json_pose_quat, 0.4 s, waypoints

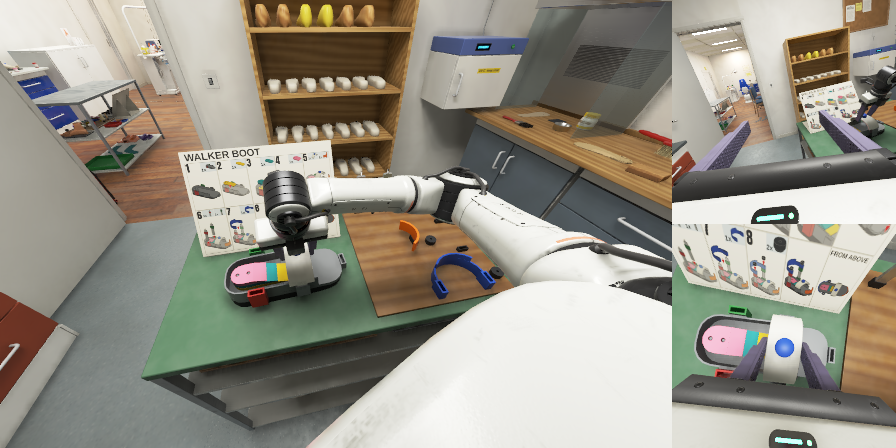R 496 -177 105, 39 -14 -91, -34 -94 0, 59. L 364 392 360, 85 -52 -7, -52 -85 -6, 128. Base. Head -35 42. Camera 139 -48 525, 61 -42 -67, -57 -82 0
{"right": {"position": [0.496, -0.177, 0.105], "rotation": [0.038, 0.963, -0.168, 0.207], "gripper": 0.059}, "left": {"position": [0.364, 0.392, 0.360], "rotation": [0.165, 0.699, -0.217, 0.662], "gripper": 0.128}, "base": [0.000, 0.000, 0.000], "head": [-0.606, 0.730]}

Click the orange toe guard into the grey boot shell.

{"right": {"position": [0.495, -0.176, 0.108], "rotation": [0.038, 0.963, -0.169, 0.207], "gripper": 0.071}, "left": {"position": [0.364, 0.393, 0.360], "rotation": [0.164, 0.699, -0.216, 0.662]}, "head": [-0.603, 0.730]}
